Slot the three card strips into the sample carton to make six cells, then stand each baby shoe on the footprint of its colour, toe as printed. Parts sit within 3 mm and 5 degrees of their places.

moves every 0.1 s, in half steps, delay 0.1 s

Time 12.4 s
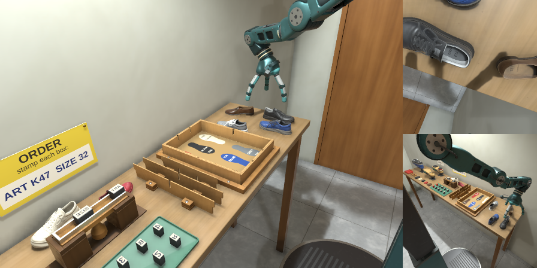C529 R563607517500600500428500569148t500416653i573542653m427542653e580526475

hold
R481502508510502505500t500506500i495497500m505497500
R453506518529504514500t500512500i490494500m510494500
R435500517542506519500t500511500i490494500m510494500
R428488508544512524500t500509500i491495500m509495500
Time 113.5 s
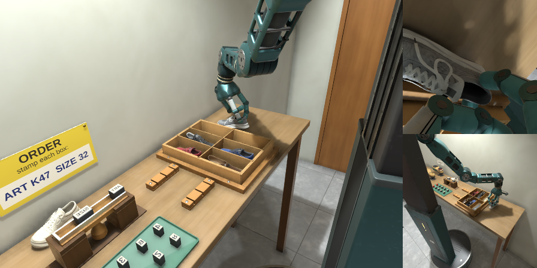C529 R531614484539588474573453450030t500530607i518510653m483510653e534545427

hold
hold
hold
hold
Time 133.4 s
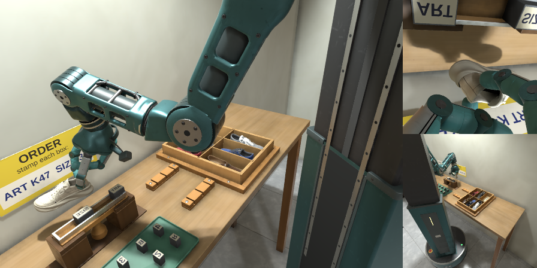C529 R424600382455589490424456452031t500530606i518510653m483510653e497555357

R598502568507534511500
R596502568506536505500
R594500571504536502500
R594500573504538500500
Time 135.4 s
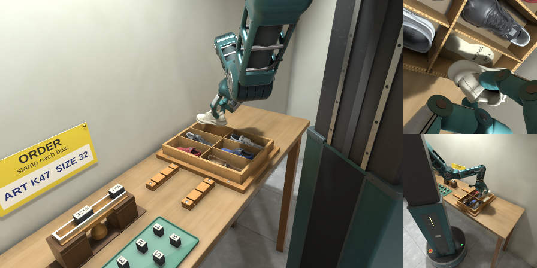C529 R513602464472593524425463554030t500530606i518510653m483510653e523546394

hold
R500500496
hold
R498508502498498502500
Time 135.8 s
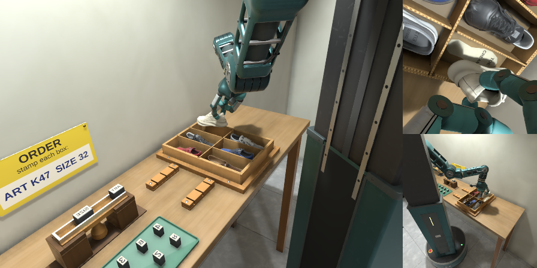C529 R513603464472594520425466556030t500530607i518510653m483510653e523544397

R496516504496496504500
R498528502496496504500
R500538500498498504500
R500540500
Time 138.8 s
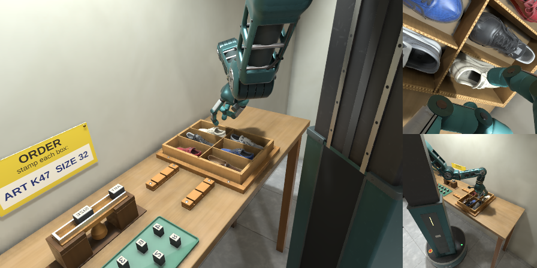C529 R514606459469593518424465555042t500530606i526515652m476514652e524547393

hold
hold
R500480520508500501500t500470535i496498500m502499500
R497460542514502503500t500444544i501501500m497502500
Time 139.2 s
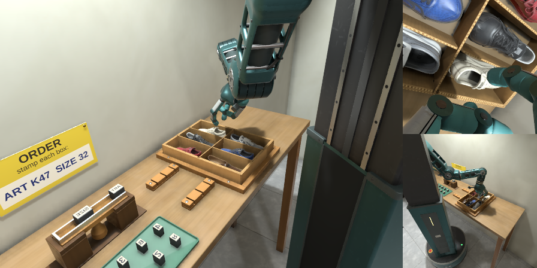C529 R514606459469593518424464555041t500529608i526515652m476514652e524546393

R497440566510502501500t500439538i506504500m492504500
R497432581t500452516i512507500m487507500
R496434579492498499500t500475504i512507500m488507500
R497446562486498499500t500488501
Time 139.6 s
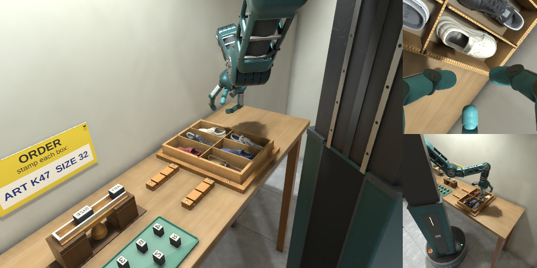C529 R513595472468592524425460553050t500469652i530517652m470517652e523539402

R499468534t500496500i504502500
R501488508t500498500
R500498496500500498500
hold
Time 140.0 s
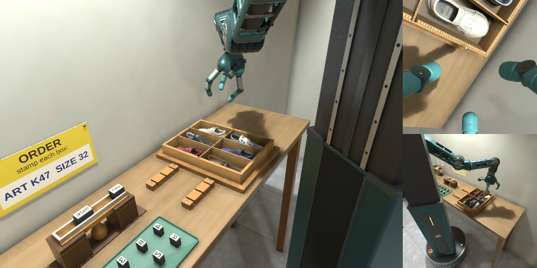C529 R513588480469593517425464555070t500457653i537522652m462522652e522526414

R500500500500500500500
hold
hold
hold
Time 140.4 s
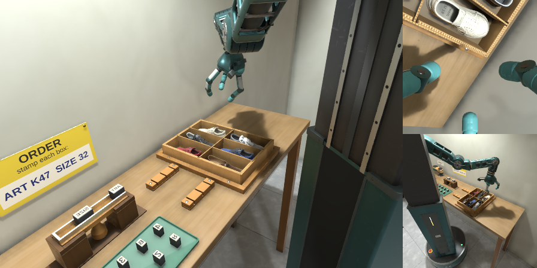C529 R513588480469593517424465555070t500457653i537522652m462522652e522526414

hold
hold
hold
hold
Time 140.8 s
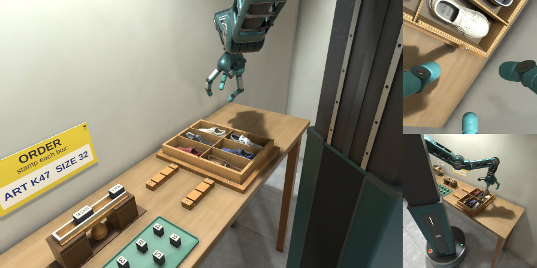C529 R513587480469593517424465555070t500457653i537522652m462522652e522526414

hold
hold
hold
hold
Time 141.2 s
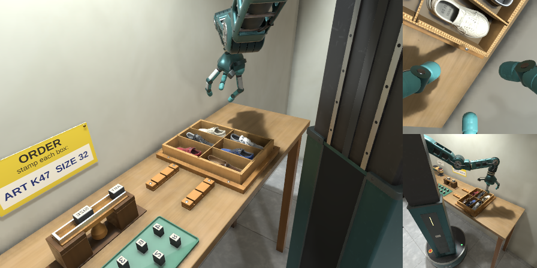C529 R513588480469593517424465555070t500457653i537522652m462522652e522526414

hold
hold
hold
hold
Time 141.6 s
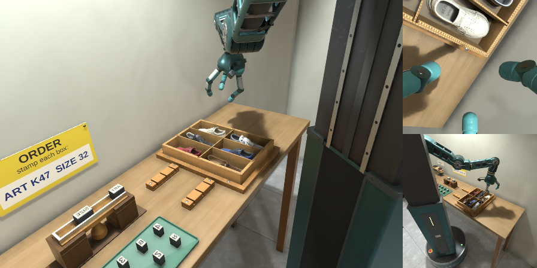C529 R513588480469593517424465555070t500457653i537522652m462522652e522526414

done
